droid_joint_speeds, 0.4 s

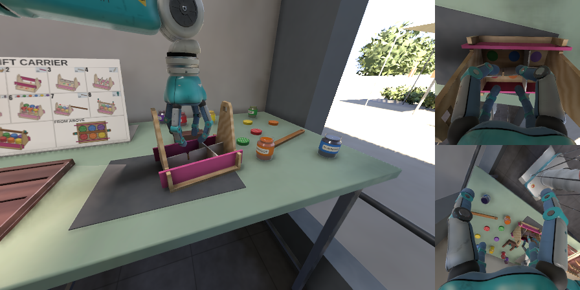R joints 124 87 -92 113 -56 98 141, 364 -318 317, 0 0 -100, 0 100 0, 126, tips 0 -73 123, 72 0 123, 0 72 123, -72 0 123. L joints 89 22 -76 76 -92 87 48, 481 11 65, 0 1 -100, 91 -41 0, 41, tips 0 27 123, 27 0 123, 0 -27 123, -28 0 123. Torso joints 395. Base. Head -8 27. Camera 168 -13 199, 88 -12 -46, -14 -99 0

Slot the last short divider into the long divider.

[0.00, 0.00, 0.00, 0.00, 0.00, 0.00, 0.00, 0.00, 0.000, 0.000, 0.000, 0.000, 0.000, 0.000, 0.000, 0.000, 0.000, 0.000, 0.000, 0.000, 0.28, 0.32, 0.23, 0.19, 0.30, 0.34, 0.31, 0.83, 0.000, -0.018, -0.001, -0.023, 0.000, -0.002, 0.000, 0.023, -0.002, 0.023, 0.000, -0.002, 0.000, 0.000, 0.000, 0.000, 0.00, 0.00]
